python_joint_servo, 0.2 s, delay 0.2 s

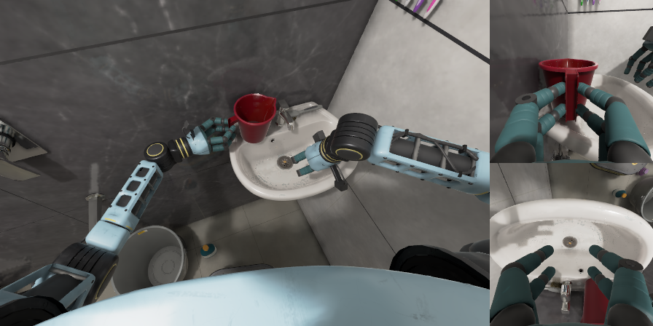R joints 35 69 -56 135 48 -80 -41, 398 -228 997, 33 1 -95, -22 97 -6, 50, tips 19 -33 131, 19 33 131, -19 33 131, -19 -33 132. L joints 18 14 -27 75 114 -48 -6, 541 -13 1005, 36 -93 -1, -93 -36 0, 11, tips 18 14 131, 19 -13 131, -19 -14 130, -19 13 130. Torso joints 820. Base. Camera 120 -9 1504, 51 -6 -86, -12 -99 0
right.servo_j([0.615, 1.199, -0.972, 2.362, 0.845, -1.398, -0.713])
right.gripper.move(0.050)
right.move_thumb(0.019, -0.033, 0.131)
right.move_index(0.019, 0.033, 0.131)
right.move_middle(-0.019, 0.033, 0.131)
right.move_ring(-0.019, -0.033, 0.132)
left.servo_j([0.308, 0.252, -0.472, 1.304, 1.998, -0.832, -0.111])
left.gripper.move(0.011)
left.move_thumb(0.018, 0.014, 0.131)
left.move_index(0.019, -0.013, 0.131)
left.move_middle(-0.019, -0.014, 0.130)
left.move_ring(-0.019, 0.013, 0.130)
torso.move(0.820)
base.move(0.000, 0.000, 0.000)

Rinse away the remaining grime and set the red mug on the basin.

right.move_thumb(0.019, -0.032, 0.131)
right.move_middle(-0.019, 0.034, 0.131)
left.gripper.move(0.012)
left.move_thumb(0.018, 0.016, 0.131)
left.move_index(0.019, -0.016, 0.131)
left.move_middle(-0.019, -0.016, 0.131)
left.move_ring(-0.019, 0.015, 0.130)
